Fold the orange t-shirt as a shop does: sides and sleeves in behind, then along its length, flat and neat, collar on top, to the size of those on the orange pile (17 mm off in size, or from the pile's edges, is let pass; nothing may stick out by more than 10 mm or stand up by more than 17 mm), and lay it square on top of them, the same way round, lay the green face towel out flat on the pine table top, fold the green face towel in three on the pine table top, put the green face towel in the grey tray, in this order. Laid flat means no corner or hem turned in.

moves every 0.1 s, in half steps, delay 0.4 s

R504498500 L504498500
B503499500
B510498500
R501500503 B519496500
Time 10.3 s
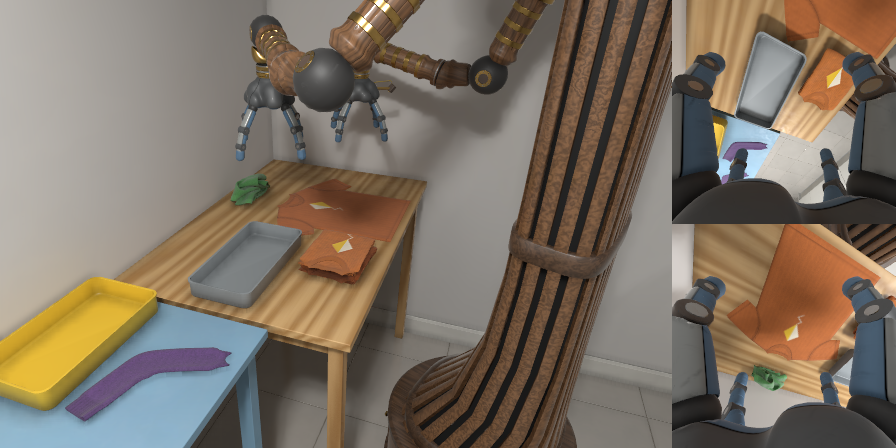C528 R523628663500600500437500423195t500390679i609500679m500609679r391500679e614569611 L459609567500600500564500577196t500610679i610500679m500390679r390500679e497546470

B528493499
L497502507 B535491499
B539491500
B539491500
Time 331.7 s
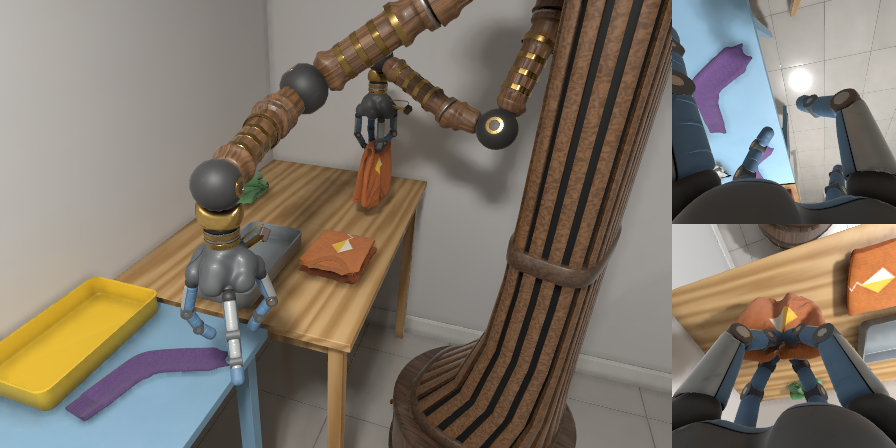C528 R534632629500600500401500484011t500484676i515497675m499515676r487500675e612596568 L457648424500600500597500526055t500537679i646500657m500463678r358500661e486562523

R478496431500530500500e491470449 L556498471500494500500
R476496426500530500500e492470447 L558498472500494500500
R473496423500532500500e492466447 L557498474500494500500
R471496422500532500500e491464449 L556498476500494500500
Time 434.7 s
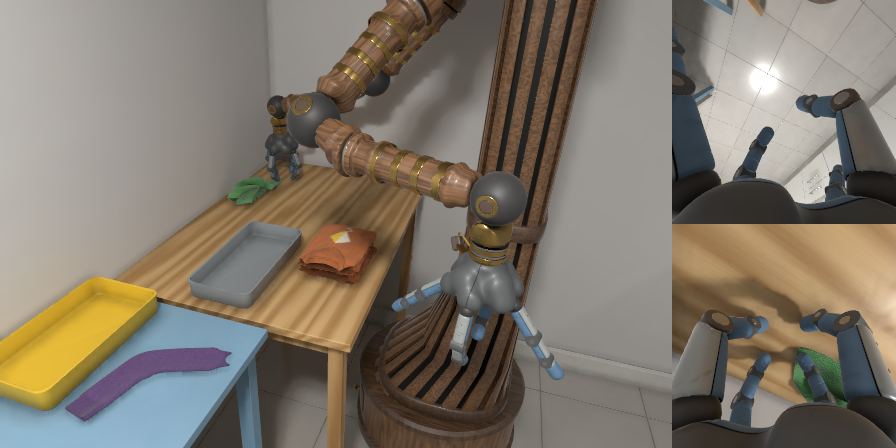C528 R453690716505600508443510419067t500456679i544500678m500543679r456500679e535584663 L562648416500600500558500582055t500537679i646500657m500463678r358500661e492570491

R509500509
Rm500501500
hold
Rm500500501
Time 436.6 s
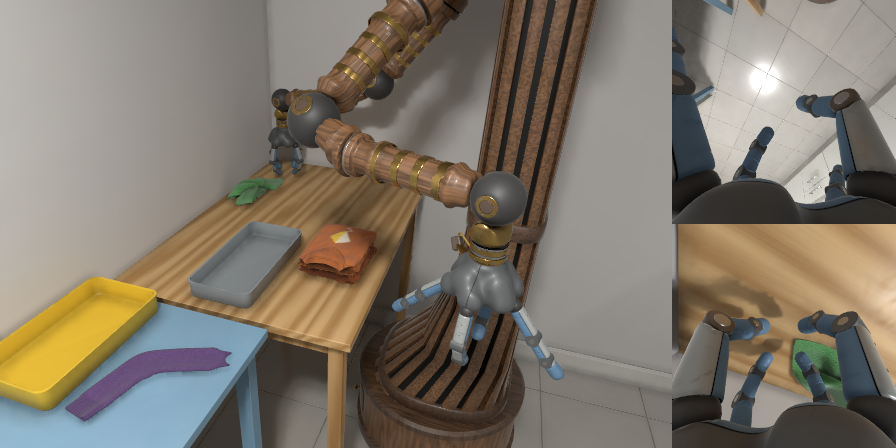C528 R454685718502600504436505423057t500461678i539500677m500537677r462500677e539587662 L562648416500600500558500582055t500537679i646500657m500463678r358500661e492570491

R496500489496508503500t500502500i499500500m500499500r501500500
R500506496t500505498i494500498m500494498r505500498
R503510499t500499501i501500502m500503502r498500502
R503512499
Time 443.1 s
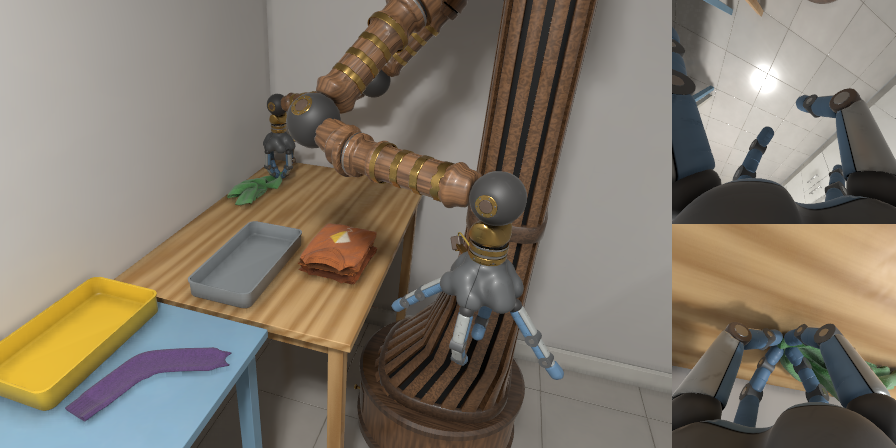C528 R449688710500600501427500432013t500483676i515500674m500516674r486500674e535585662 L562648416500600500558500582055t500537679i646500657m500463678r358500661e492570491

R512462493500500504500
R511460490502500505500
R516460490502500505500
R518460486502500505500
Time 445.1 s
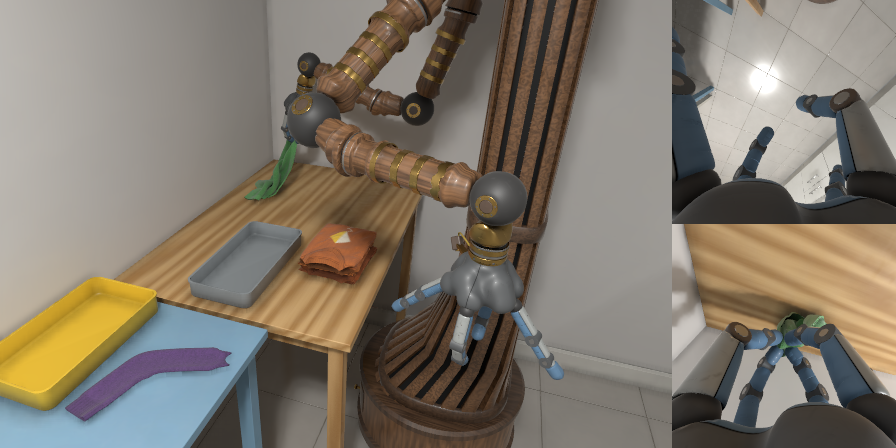C528 R466646696479598508428491431013t500483676i515500674m500516674r486500674e571604648 L562648416500600500558500582055t500537679i646500657m500463678r358500661e492570491

R520480492502500505500
R517482493
R515486496501500503500r509500495
R510492498
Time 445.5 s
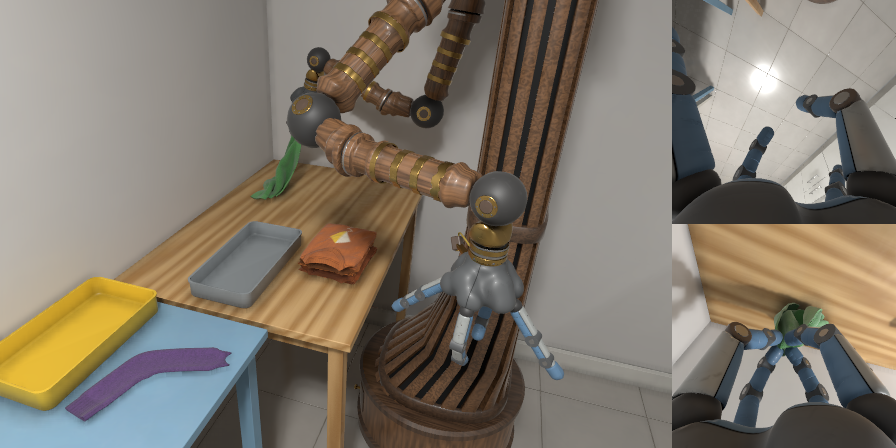C528 R470641694475596509429488431013t500483676i515500674m500516674r486500675e579606649 L562648416500600500558500582055t500537679i646500657m500463678r358500661e492570491

R504498500499500502500
hold
hold
hold
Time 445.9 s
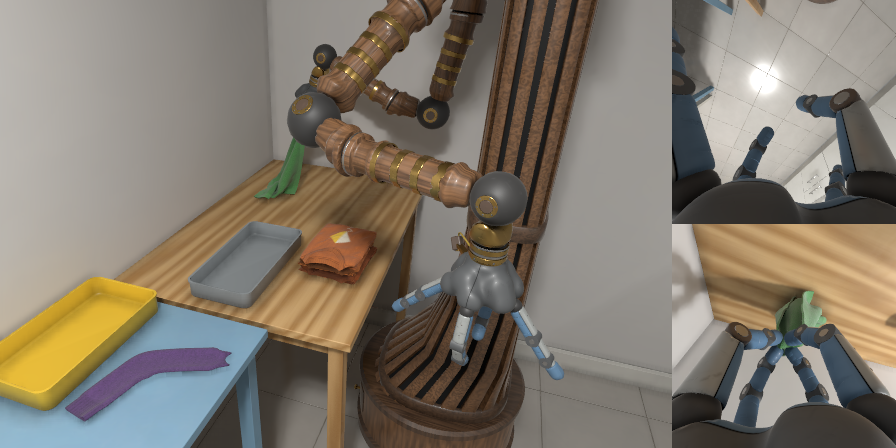C528 R474637692472595511429487431013t500483676i515500674m500516674r486500675e584607650 L562648416500600500558500582055t500537679i646500657m500463678r358500661e492570491

hold
hold
R503500504
hold
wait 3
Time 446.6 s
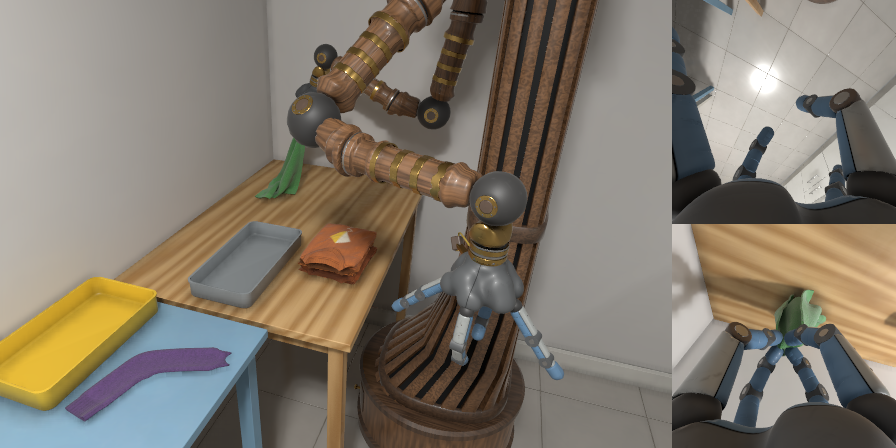C528 R474637692471595510429486431013t500483676i515500674m500516674r486500675e585608650 L562648416500600500558500582055t500537679i646500657m500463678r358500661e492570491

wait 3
R511500505498502499500
R517504510499502497500
R519506516497504496500
R523508518495506496500
R526510519496506494500
R528514520496506494500t500506497
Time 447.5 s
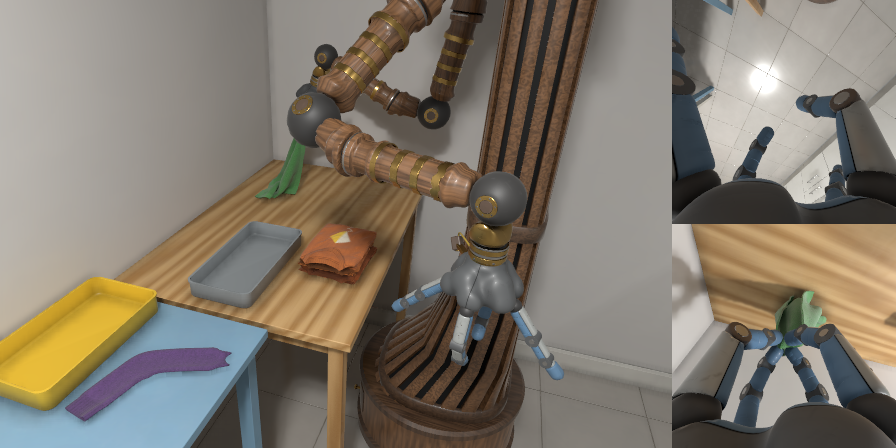C528 R475638693472595510428486432013t500483676i515500674m500516674r486500675e585608650 L562648416500600500558500582055t500537679i646500657m500463678r358500661e492570491

R530514521496506494500
R529516523497508492500
R529518523495508491500
R531520524495508493500
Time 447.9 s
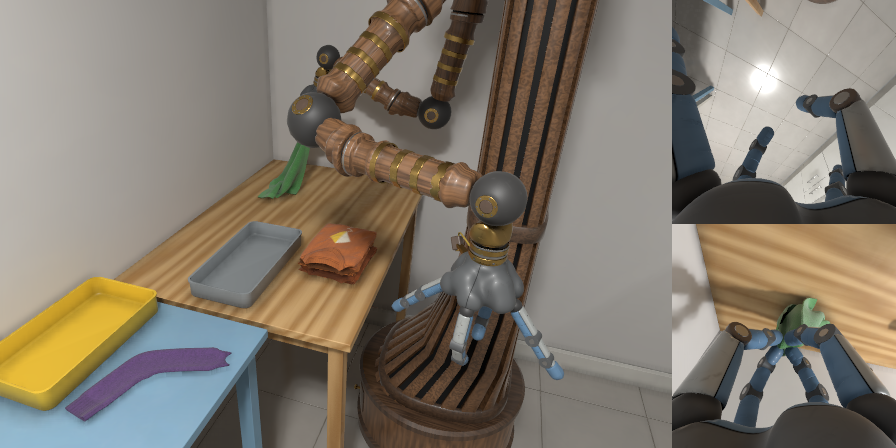C528 R479640696476597509426487434013t500483676i515500674m500516674r486500675e586608651 L562648416500600500558500582055t500537679i646500657m500463678r358500661e492570491

R530522525495508493500
R529522523495508491500
R529522523495508491500i490501495
R529526523497510492500
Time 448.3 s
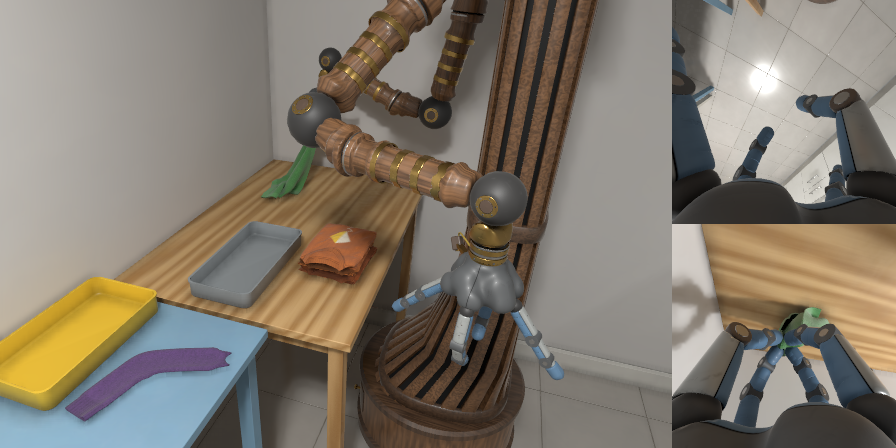C528 R486644701482598507421490440013t500483676i515499674m500516674r486500675e586608652 L562648416500600500558500582055t500537679i646500657m500463678r358500661e492570491

R524528523496510494500
R525528521496508494500
R524528520498508495500
R522528519498508495500
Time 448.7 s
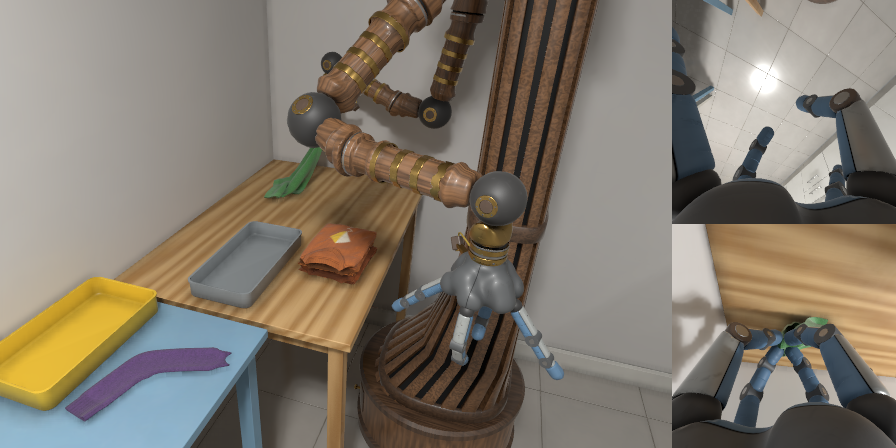C528 R492650706489599504417493445013t500483676i515499675m500516674r486500675e586608653 L562648416500600500558500582055t500537679i646500657m500463678r358500661e492570491

R521528517498506495500
R519528516498506495500
R517526515498506495500
R514522513498506495500
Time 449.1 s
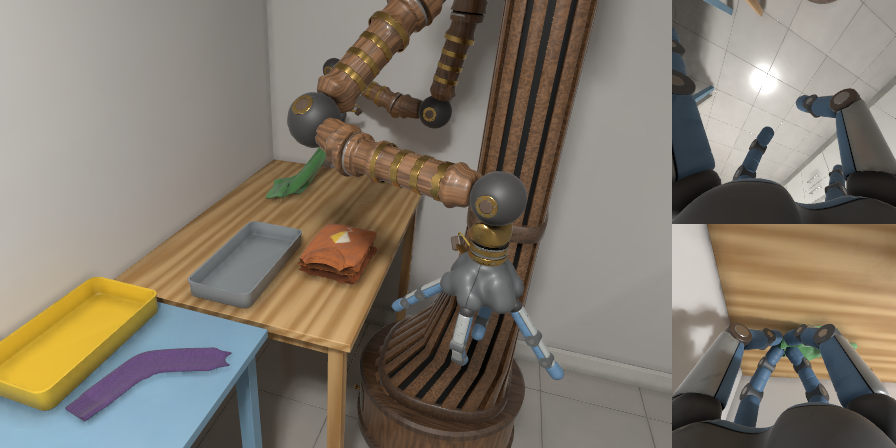C528 R497656710493600503413496451013t500483676i515499675m500516674r486500674e587608653 L562648416500600500558500582055t500537679i646500657m500463678r358500661e492570491

R513518511499506497500t500507497
R510516507499504497500i490501495
R506508505
Rm500491495r509500495
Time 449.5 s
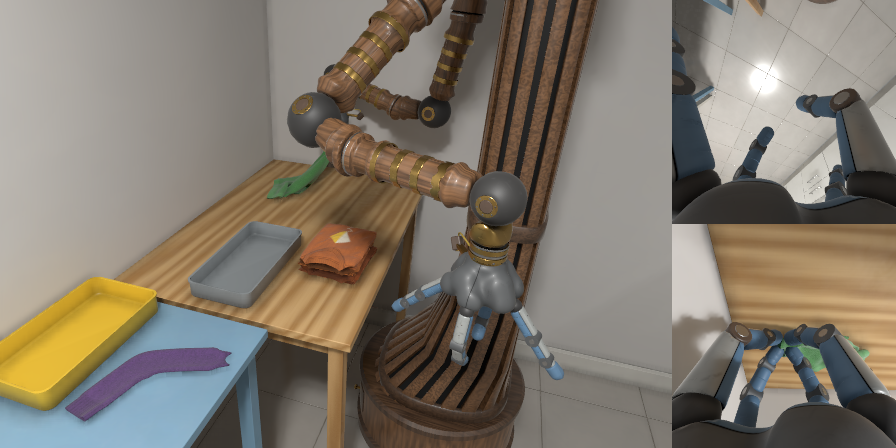C528 R501663714498600501411499455013t500483676i515499675m500516674r486500674e586608654 L562648416500600500558500582055t500537679i646500657m500463678r358500661e492570491

Rt500507496r510500495
Ri489500494
hold
hold
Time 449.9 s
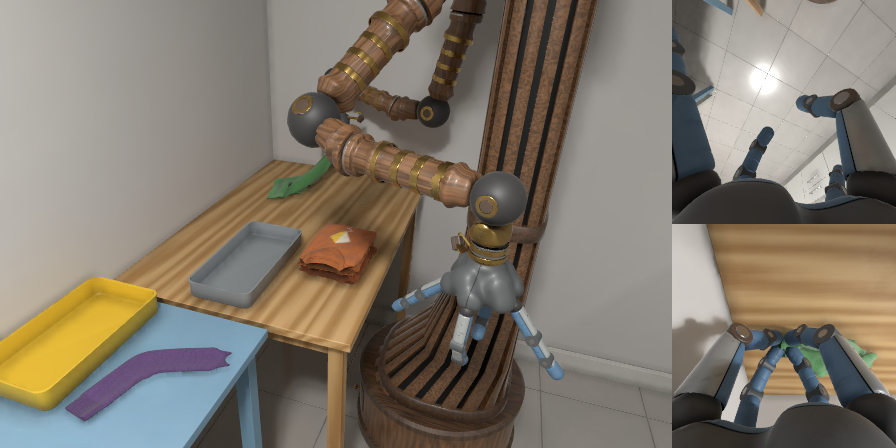C528 R502665715500600500410500457012t500484676i515500675m501516674r486500675e586608654 L562648416500600500558500582055t500537679i646500657m500463678r358500661e492570491

hold
R496496503500498500500
R491490505500496500500
R486486506500494500500
R483486507499494502500e468494493
R480486506499492502500
R475484506500492500500
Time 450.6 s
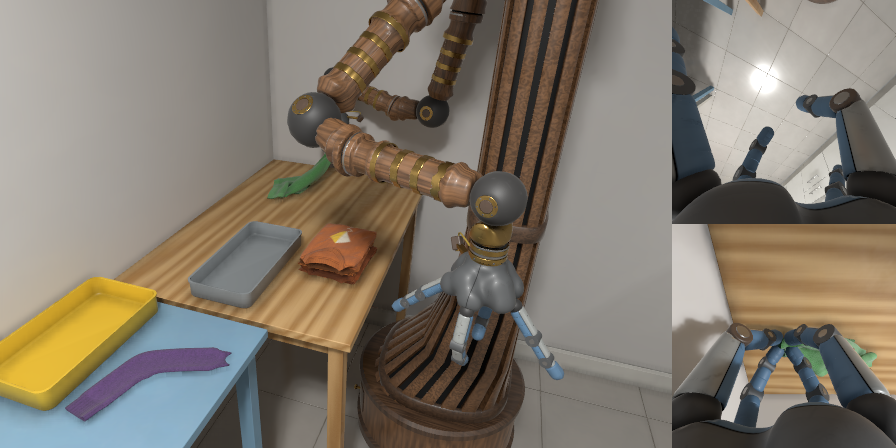C528 R501665715500600500410500456012t500484676i515500675m501516674r486500675e585607654 L562648416500600500558500582055t500537679i646500657m500463678r358500661e492570491

R475482510501492498500
R473482509500490500500
R472486508500490500500
R471488510502490501500
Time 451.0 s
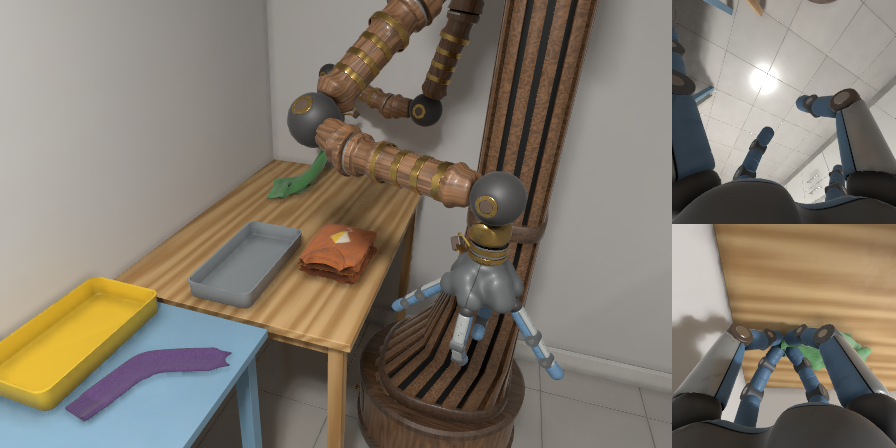C528 R496662716500600500413500451012t500484676i515500675m501516674r486500675e579606653 L562648416500600500558500582055t500537679i646500657m500463678r358500661e492570491

R469488509501486503500
R469490509499484502500
R469492509500486500500
R471492510500486500500
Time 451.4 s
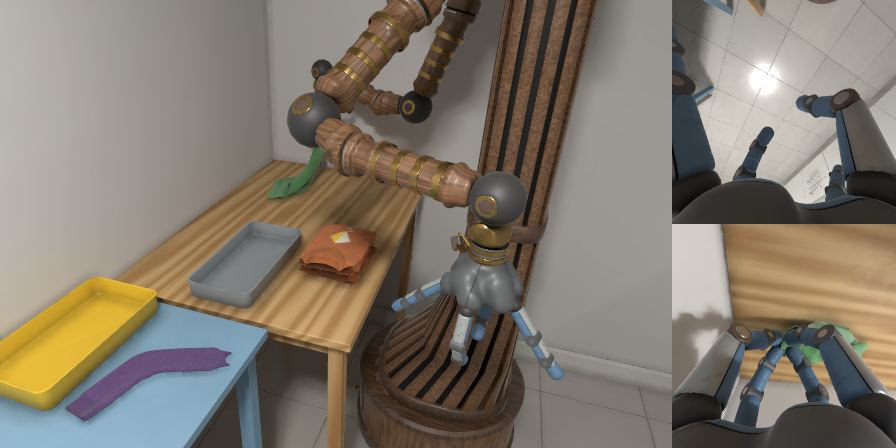C528 R490658718500600500416500445012t500484676i515500675m500516674r486500675e570604653 L562648416500600500558500582055t500537679i646500657m500463678r358500661e492570491

R472494511500486500500
R472494508502486501500
R476494508502488501500
R478496509499490502500
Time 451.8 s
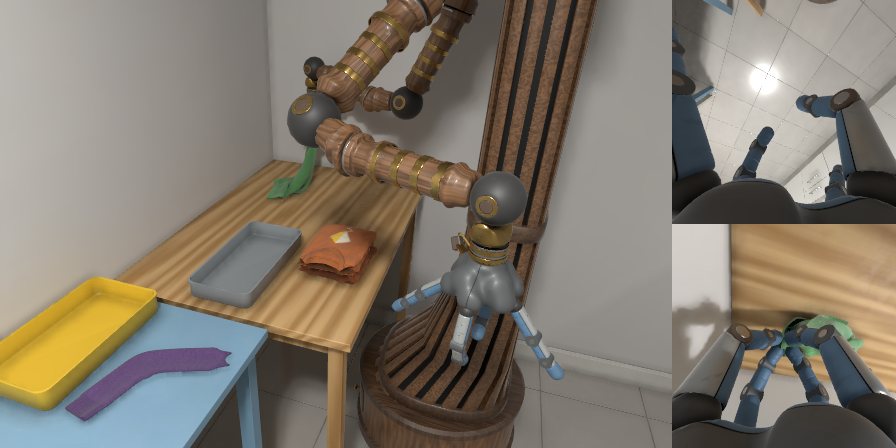C528 R482657720500600500423500436012t500484676i515500675m500516674r486500675e563601655 L562648416500600500558500582055t500537679i646500657m500463678r358500661e492570491

R483498507499492502500
R486498506502494501500
R494498504502496501500
hold
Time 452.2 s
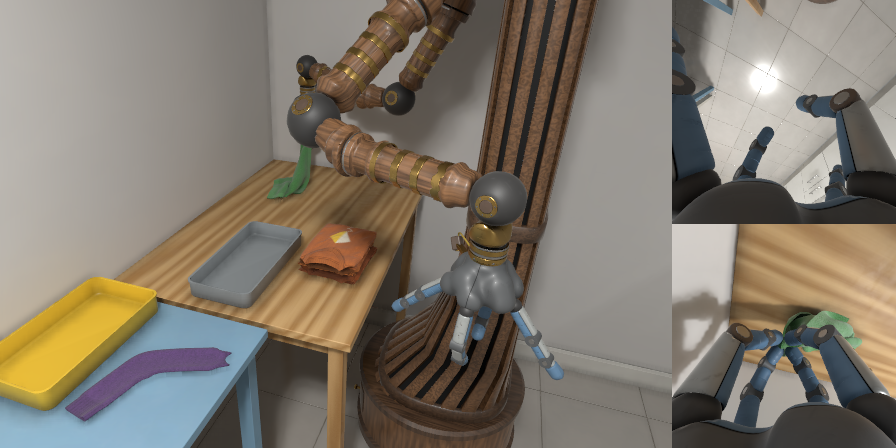C528 R476656722500600500430500429012t500484676i515500675m500516674r486500675e556598656 L562648416500600500558500582055t500537679i646500657m500463678r358500661e492570491

hold
hold
hold
hold
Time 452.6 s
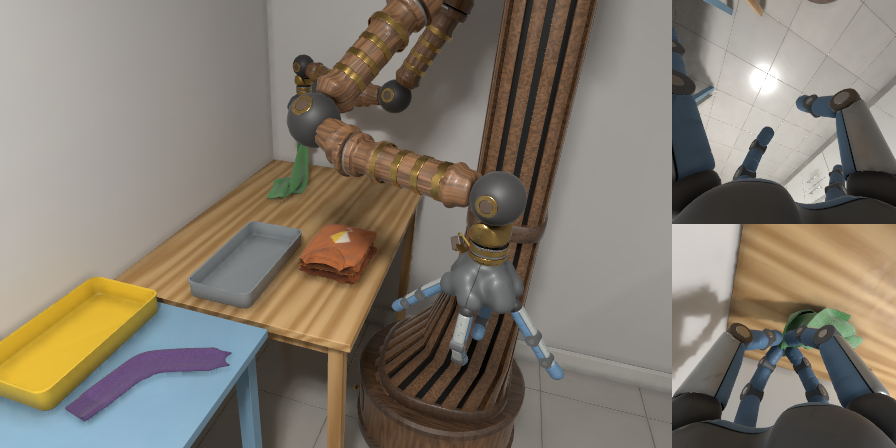C528 R473656723500600500433500426012t500484676i515500675m500516674r486500675e553596657 L562648416500600500558500582055t500537679i646500657m500463678r358500661e492570491

Lr497500497
R502498501 Lt500510504i495500504m500489504r502500501
Lt500534507i484500512m500466507r508500506
Lt500552505i472500518m500446504r524500514
Lt500552498i470500516m500452499r520500511
Lt500535494i479500510m500458493r515500507
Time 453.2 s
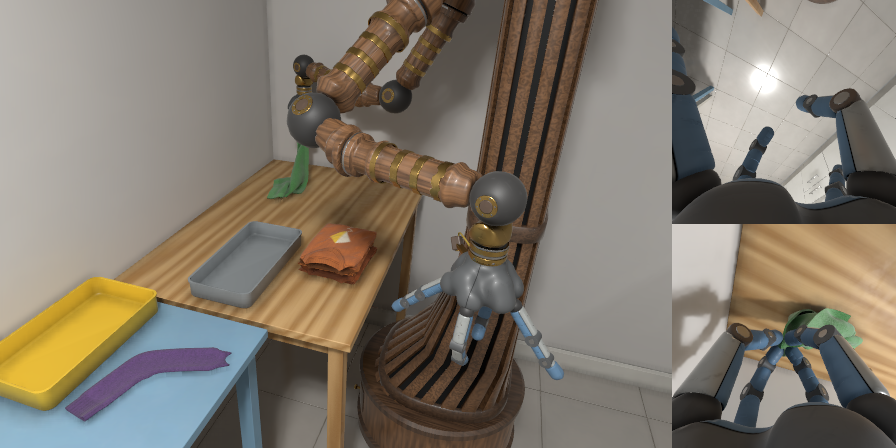C528 R473656723500600500433500426012t500484676i515500675m500516674r486500675e553597657 L562648416500600500558500582055t500538679i646500658m500463679r358500661e492570491

Lt500521494r510500503
Lt500511497i496500502r507500502
hold
Lt500503499
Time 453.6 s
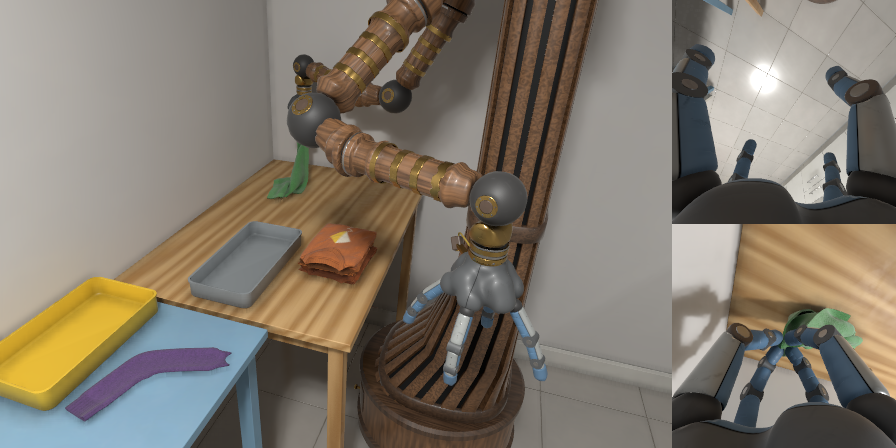C528 R473655723500600500433500426012t500484676i515500675m500516674r486500675e553597657 L562648416500600500558500582166t500595684i616500676m500409684r382500676e492570491

Lt500500499
Lt500499500
hold
L500500500
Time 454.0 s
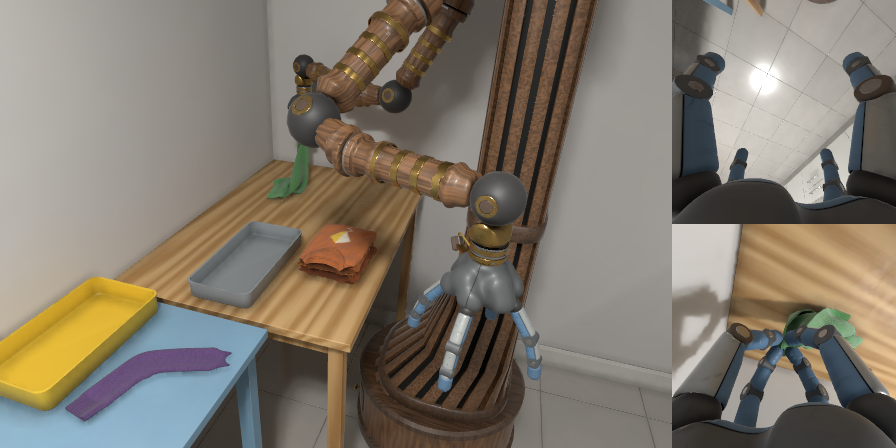C528 R473655723500600500433500426012t500484676i515500675m500516674r486500675e553597657 L562648416500600500558500582196t500610679i610500679m500391679r390500679e492570491

L500500500498502499500e500508513
L500500500e502514519
L499500502498502499500e503514517
L496500500498502499500e502512519
L496500498498504499500e504514520
L496500498496504498500e505516522
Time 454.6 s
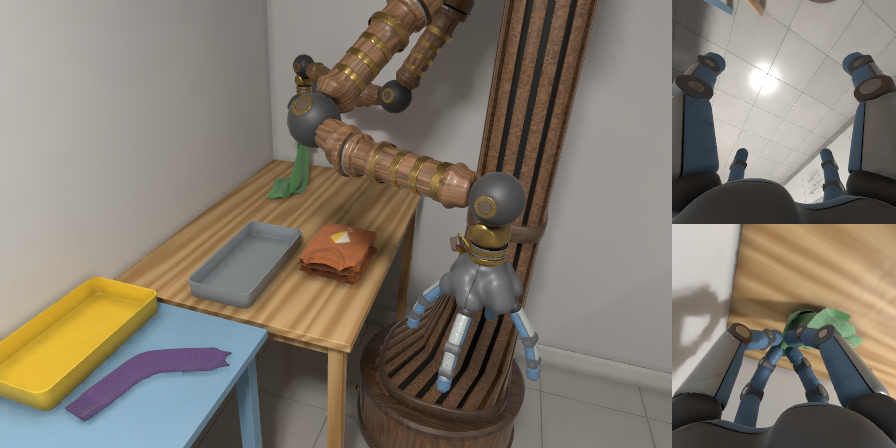C528 R473655723500600500433500426012t500484676i515500675m500516674r486500675e553597657 L562648415500600500558500581196t500610679i610500679m500391679r390500679e492570492

L494500499496504498500e506518525
L492500498496504498500e508518526
L494502499496504498500e509522527
L492500498496504498500e511522528
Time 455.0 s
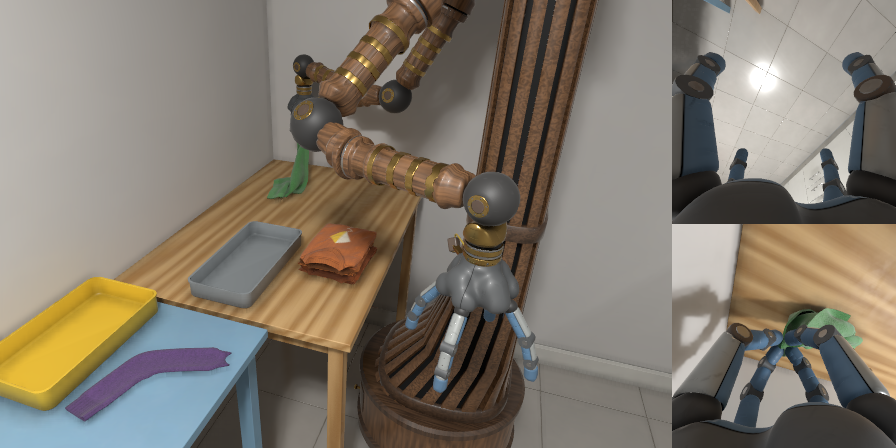C528 R473655723500600500433500426012t500484676i515500675m500516674r486500675e553597657 L561648415502600498560500580196t500610679i610500679m500391679r390500679e493574495

L490500497496506498500e514524531
L486500498496508498500e516524532
L487502498496506498500e519526534
L486500498495506497500e521526535
